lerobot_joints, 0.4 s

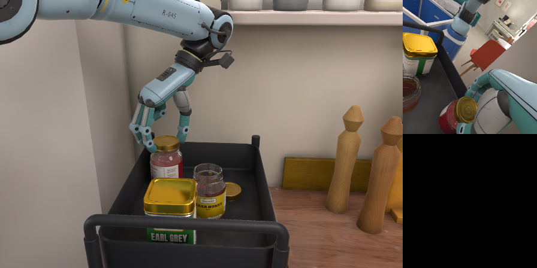R joints 72 45 20 39 14 111 -158, 496 -677 793, 1 0 -100, 6 100 0, 52, tips 18 20 148, 28 90 149, 7 89 148, -12 51 67, -26 49 60. Camera -78 -390 1069, 77 -51 -38, -55 -83 0
{"j1.pos": 72.3, "j2.pos": 44.6, "j3.pos": 19.5, "j4.pos": 39.4, "j5.pos": 13.7, "j6.pos": 110.9, "j7.pos": -158.2, "grip.pos": 45, "thumb_x.pos": 17.8, "thumb_y.pos": 20.0, "thumb_z.pos": 147.8, "index_x.pos": 28.4, "index_y.pos": 90.2, "index_z.pos": 148.8, "middle_x.pos": 6.9, "middle_y.pos": 89.2, "middle_z.pos": 147.8, "ring_x.pos": -11.8, "ring_y.pos": 50.7, "ring_z.pos": 66.9, "little_x.pos": -26.0, "little_y.pos": 49.4, "little_z.pos": 60.3}

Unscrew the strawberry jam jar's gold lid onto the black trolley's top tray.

{"j1.pos": 72.2, "j2.pos": 44.5, "j3.pos": 18.7, "j4.pos": 39.1, "j5.pos": 13.4, "j6.pos": 112.2, "j7.pos": -158.0, "grip.pos": 33, "thumb_x.pos": 21.1, "thumb_y.pos": 57.4, "thumb_z.pos": 138.1, "index_x.pos": 26.2, "index_y.pos": 70.9, "index_z.pos": 145.2, "middle_x.pos": 6.9, "middle_y.pos": 72.0, "middle_z.pos": 143.6, "ring_x.pos": -12.0, "ring_y.pos": 51.0, "ring_z.pos": 66.8, "little_x.pos": -25.1, "little_y.pos": 48.6, "little_z.pos": 61.0}
